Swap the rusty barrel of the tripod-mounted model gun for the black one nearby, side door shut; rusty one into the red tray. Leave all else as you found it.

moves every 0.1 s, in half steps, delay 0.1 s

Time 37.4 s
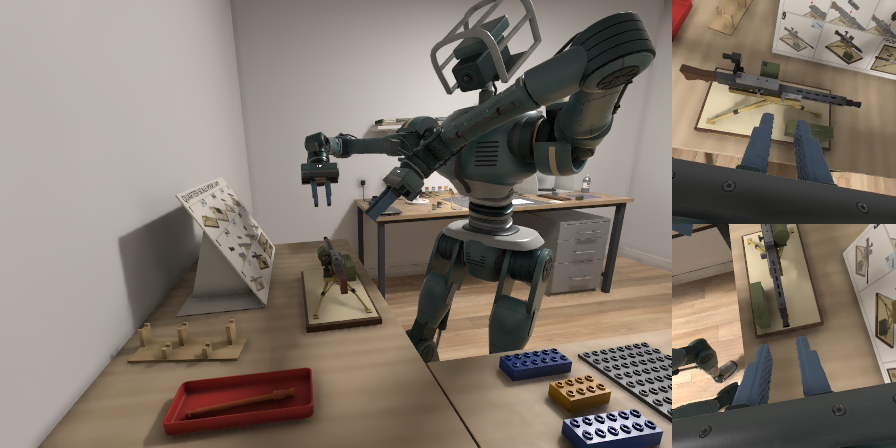C514 R491542469508579439401500486026e507501575 L519541425429570493490500599022e605471379

hold
hold
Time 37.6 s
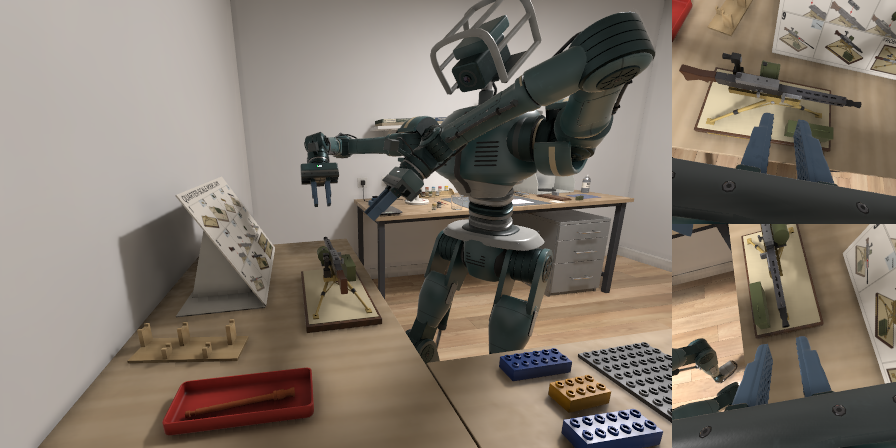C514 R491542469508579439401500486026e507501575 L519541425429570493490500599022e605471379

hold
hold
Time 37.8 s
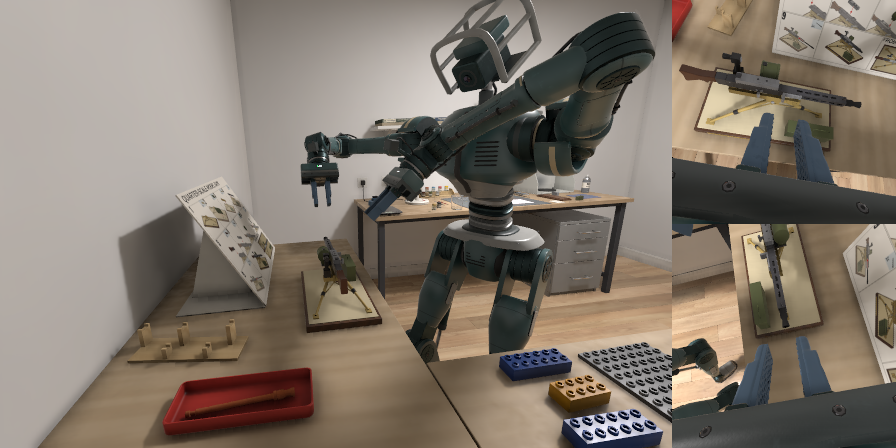C514 R491542469508579439401500486026e507501575 L518541425429570493490500599022e605471379

hold
hold
